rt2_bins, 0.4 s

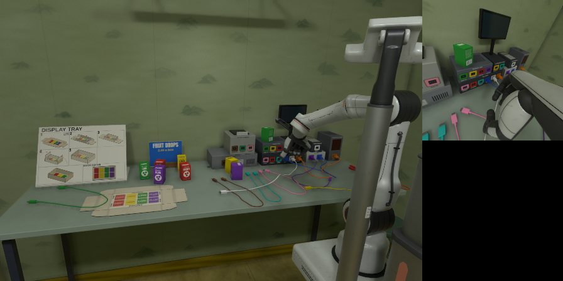R 622 8 934, 34 24 -91, 61 -79 2, 14, tips 24 42 155, 24 92 157, 9 61 106, -14 57 94, -30 56 84. Base. Camera -563 670 1391, 94 -21 -27, -21 -98 1

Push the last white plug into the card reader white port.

0 99 195 132 128 127 161 229 128 128 128 128 128 128 128 128 128 128 128 128 128 128 128 128 128 128
